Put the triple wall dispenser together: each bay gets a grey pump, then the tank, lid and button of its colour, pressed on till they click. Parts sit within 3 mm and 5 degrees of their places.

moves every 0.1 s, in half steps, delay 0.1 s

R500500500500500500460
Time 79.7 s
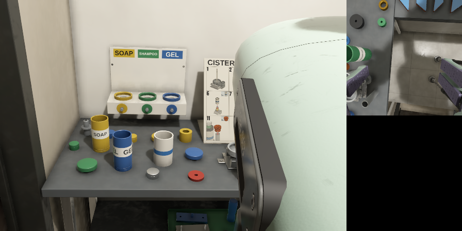C524 R592581403530595511513508401120e648541348

R496500505500500500460
R494498515500500500460
R488504526500494500460
R485516535501484498460
R485520535501474496460
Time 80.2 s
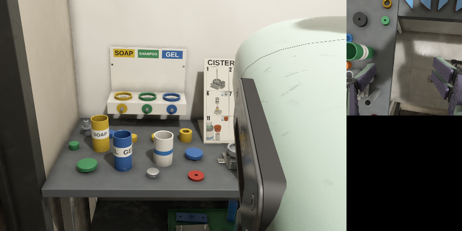C524 R590581407530595512516508402096e647541351

R485520529502468494460
R485518523502464494460e499514523
R483516522502462494463
R485514521502464494500
R484514520504464495500e496496499
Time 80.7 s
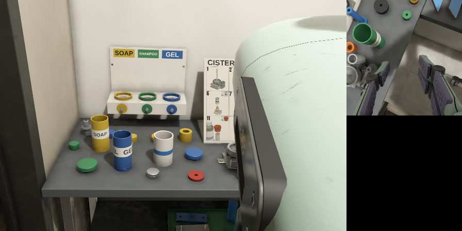C524 R586586414529593522546507412050e647545359

R484514520504464495500e498486487
R486512519504464495500e501504498
R485514521504464495500e506522508
R485514523504464495500e509528511
R485514523504464495500e510528509
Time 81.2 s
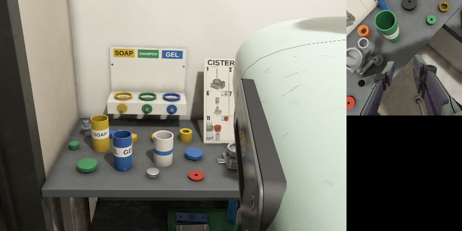C524 R582590420524591534574506433036e647546360

R485514521504464495500e508528509
R485514521506462495500e509534505
R485514521506464495500e512534502
R485514523505464497500e508532500
R485514523505464497500
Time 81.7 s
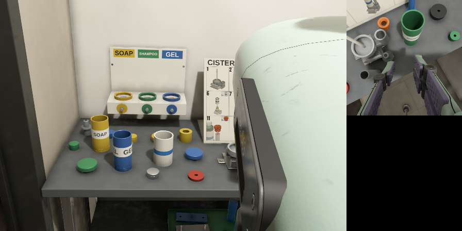C524 R578594426515588545593504462036e650555362

R485514521506464495500
R485514521506464495500
R484514520505464497500
R484514520507464498500
R484516518507470498500
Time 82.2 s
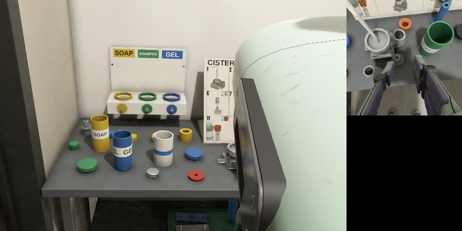C524 R573598432501586552600501496036e652565362

R484520518504474499500
R487520517502482499500
R492518512502492501500
R496512507
hold
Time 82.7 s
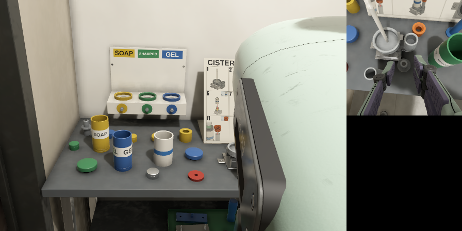C524 R570603436493584554599500513036e653573363

R499500502500500500500
R500500500
hold
R500504500
R499508504
R498516508
R498526512e499506504
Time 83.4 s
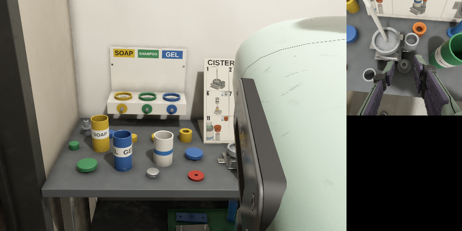C524 R570604437493584554599500513036e653573364

R498532514
R498532512
R497524510
R500516506
R501508502
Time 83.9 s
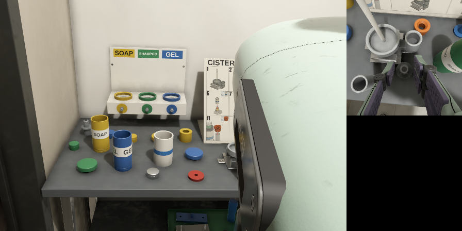C524 R569612440492584554599500513036e652576365

hold
hold
R498500499500500500474
hold
R500500500
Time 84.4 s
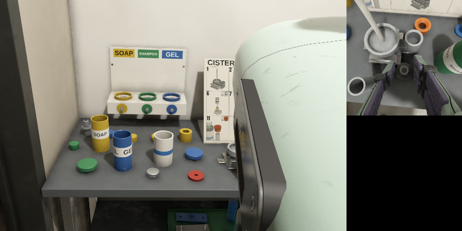C524 R569613440493584554599500513032e652577365

hold
hold
hold
hold
hold
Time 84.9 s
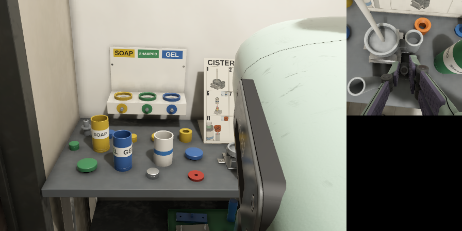C524 R569613440493584554599500513017e652577365

hold
hold
R500490500
R499476498
R497456495
R494436492
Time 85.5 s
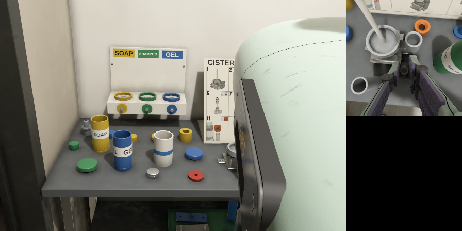C524 R569610440493584554599500513017e652576365

R486420492500498500500
R475408493e482440524
R459408496e473428536
R447414503500498500500e463430547
R435426514e454434557
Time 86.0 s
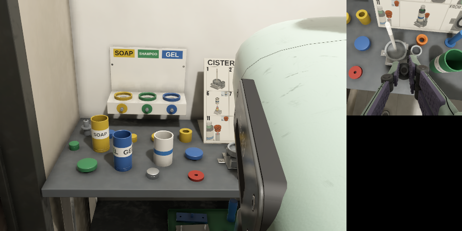C524 R563588438492584554599500514017e648562371

R426438526500498500500e443438564
R422454544500496500500e436448567
R427472562e437464565
R435488577502498501500e439482565
R441498585e438516575
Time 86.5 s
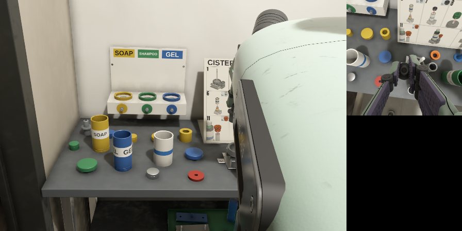C524 R544573448491585553599500516017e632546389

R443502587502498501500e437526573
R442502589502496501500e437512558
R442500589e435502550
R445502588e434502545
R447506588502498501500e432504540
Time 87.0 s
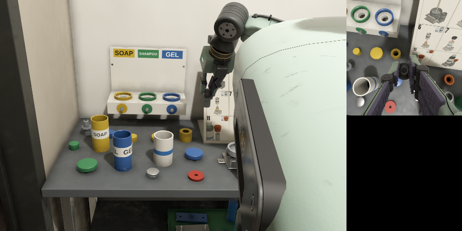C524 R527572471490585553598500519017e613548406

R446506590e428508539
R446508590504498501500e427512537
R446510590504496501500e423512533
R448516589e418514530
R454518584
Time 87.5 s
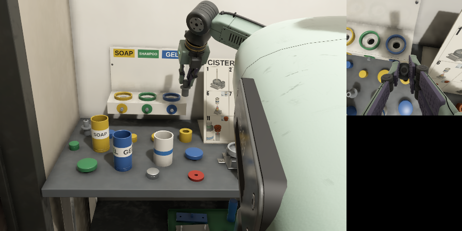C524 R512574495489584552598500521017e592549417

R464522571
R473524557502498499500
R486522540
R495520524
hold
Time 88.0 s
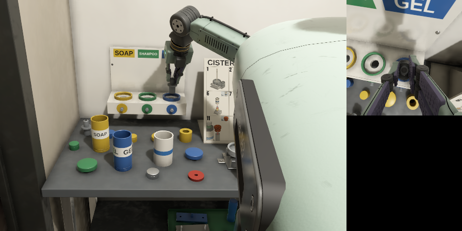C524 R502578512488584553598500522017e574553422

hold
R502502501
hold
hold
hold
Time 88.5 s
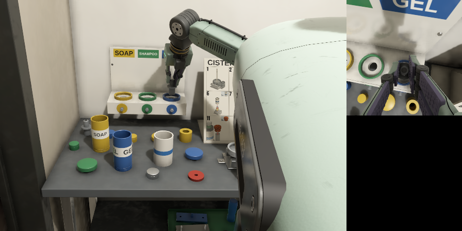C524 R502580513488584553598500522017e574554422

R500502500
R500504500
R500508500
R500510500
R500512500
R500512500
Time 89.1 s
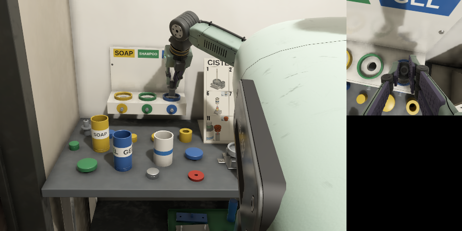C524 R502582513488584553598500522017e574555422

R500512500
R500512500
R500512500
R500510500
R500510500
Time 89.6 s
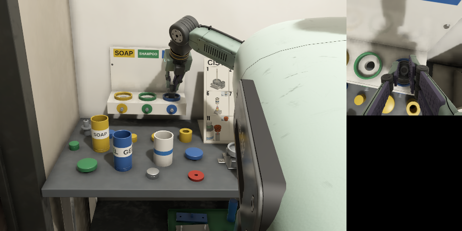C524 R502585513488584553598500522017e575557423

R500510500
R500512500
R502512501e507496498
R502512501e507496498
R500510500e504502499
